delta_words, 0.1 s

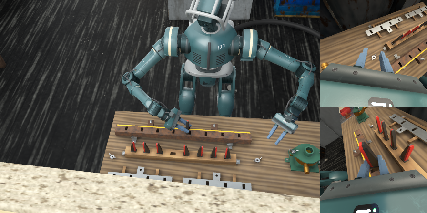R 46 1450 999, 80 53 -26, -38 13 -91, 25. L 454 1384 867, -53 70 -47, -66 0 75, 35. Base. Camera 1589, -5 78 62, 100 7 0

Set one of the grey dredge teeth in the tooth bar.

R right 9 down 3 away 18 tipnear 6 ccw 11 tipright 2 close 23 L right 0 B500500500
